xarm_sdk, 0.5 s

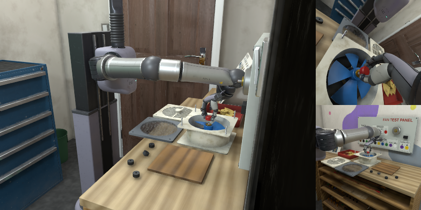R 531 -96 96, -1 0 -100, -86 51 0, 21, tips 13 24 104, 20 57 105, 6 57 105, -9 35 47. Base. Camera 717 -1015 463, -39 86 -33, 91 41 0
arm.set_servo_cartesian([531.3, -95.8, 95.5, 179.7, -0.3, -120.7])
arm.set_gripper_position(219)
arm.move_thumb(13.1, 23.6, 104.1)
arm.move_index(20.0, 56.7, 104.9)
arm.move_middle(5.6, 57.2, 104.8)
arm.move_ring(-8.6, 35.5, 47.1)
base.move(0.0, 0.0, 0.0)

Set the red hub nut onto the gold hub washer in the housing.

arm.set_servo_cartesian([531.0, -96.6, 91.9, 179.8, -0.3, -120.8])
arm.set_gripper_position(65)
arm.move_thumb(14.1, 36.5, 100.3)
arm.move_index(18.8, 50.9, 103.4)
arm.move_middle(5.4, 49.9, 102.2)
arm.move_ring(-8.6, 35.1, 47.9)
base.move(0.0, 0.1, 0.0)
